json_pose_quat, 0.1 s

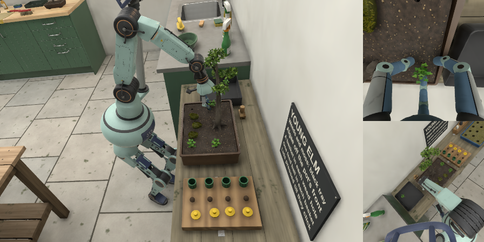R 400 129 105, 24 6 -97, 10 99 8, 47, tips 0 -30 147, 27 16 147, -28 16 147. Base. Camera 772 -783 911, -39 62 -68, 89 43 -12
{"arm": {"position": [0.400, 0.129, 0.105], "rotation": [0.120, 0.057, 0.991, 0.036], "gripper": 0.047, "thumb": [0.000, -0.030, 0.147], "index": [0.027, 0.016, 0.147], "middle": [-0.028, 0.016, 0.147]}, "base": [0.000, 0.000, 0.000]}

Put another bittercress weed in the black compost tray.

{"arm": {"rotation": [0.120, 0.057, 0.990, 0.036], "gripper": 0.027, "thumb": [0.000, -0.017, 0.147], "index": [0.016, 0.010, 0.147], "middle": [-0.023, 0.013, 0.147]}}
